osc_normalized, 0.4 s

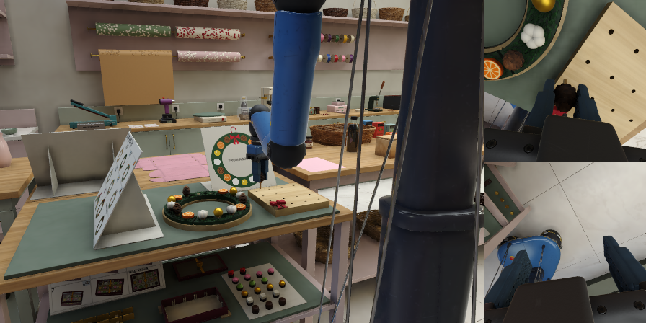R 554 -415 211, 0 0 -100, 0 -100 0, 94. L 465 245 123, 0 -1 -100, 64 -77 1, 28. Base. Camera -683 404 466, 97 -8 -24, -9 -100 -1

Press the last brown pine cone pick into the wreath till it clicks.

[0.000, 0.000, 0.000, 0.000, 0.000, 0.000, -1.00, 0.275, 0.535, 0.032, 0.000, -0.002, -0.007, 0.99, 0.000, 0.000, 0.000]
